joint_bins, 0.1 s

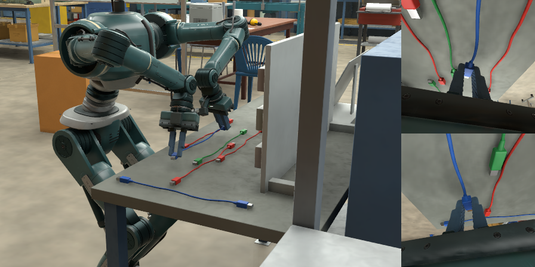R joints 102 39 -124 119 -105 89 -21, 393 -251 46, 10 -46 -88, 98 21 0, 15. L joints 98 10 -117 103 -94 91 -11, 396 89 44, 12 45 -88, -97 24 -1, 15. Torso joints 310. Base. Camera 1137 -1523 555, -44 85 -29, 89 46 0

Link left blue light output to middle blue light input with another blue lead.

129 124 129 126 126 126 117 0 130 132 127 129 122 124 114 0 128 128 128 128
